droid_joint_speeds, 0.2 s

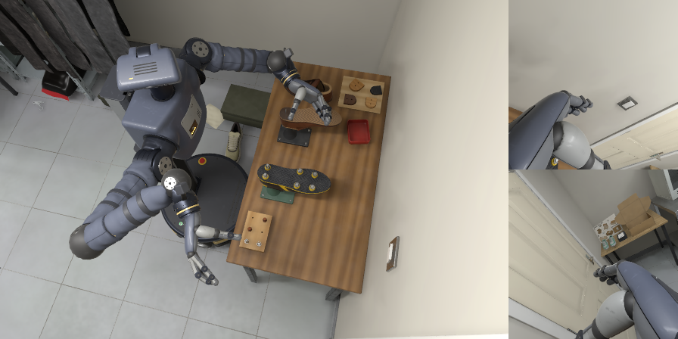R joints 20 113 22 122 -121 97 -27, 425 -488 1418, 94 -19 -30, -22 -97 -6, 96, tips 15 -12 123, 21 106 124, 4 106 125, -13 107 122, -28 104 102. L joints 58 27 -28 123 -132 71 -66, 533 13 1287, 18 -97 -14, -97 -20 14, 96, tips 15 12 123, 21 -106 124, 4 -106 125, -13 -107 122, -28 -104 102. Torso joints 710. Base. Camera 601 -629 2378, -16 36 -92, 96 26 -7

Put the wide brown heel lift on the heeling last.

[0.02, -0.01, 0.00, 0.01, 0.00, 0.01, -0.01, 0.00, 0.000, 0.000, 0.000, 0.000, 0.000, 0.000, 0.000, 0.000, 0.000, 0.000, 0.000, 0.000, 0.000, 0.000, 0.000, 0.00, 0.00, 0.00, 0.02, 0.00, 0.01, 0.01, 0.00, 0.000, 0.000, 0.000, 0.000, 0.000, 0.000, 0.000, 0.000, 0.000, 0.000, 0.000, 0.000, 0.000, 0.000, 0.000, 0.000, 0.032, 0.000, 0.04]
